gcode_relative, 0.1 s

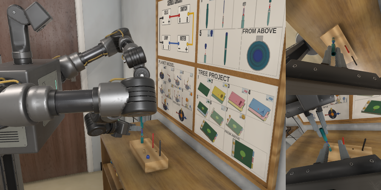R 452 79 150, 74 59 -33, 62 -78 0, 29. L 483 145 162, 0 0 -100, 85 -52 0, 13. Camera 424 -907 540, 6 97 -24, 100 -6 -1

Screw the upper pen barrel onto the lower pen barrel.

T1 G91 G1 X0.3 Y8.7 Z-14.9
T2 G91 G1 X0.0 Y0.0 Z0.0 A0.0 B0.0 C0.0 S0.0
